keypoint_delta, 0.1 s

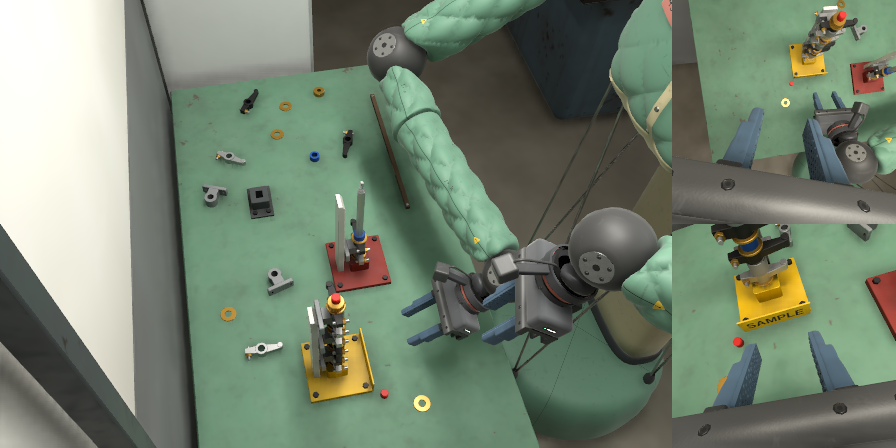R 140 1116 560, -71 70 -9, -12 0 99, 48. L 205 791 406, -42 90 7, 15 0 99, 40. Base. Camera 1981, 0 82 58, 100 0 0

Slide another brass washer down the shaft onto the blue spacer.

R512531435492499517506499518 L500500500500500500500500500 B500500500
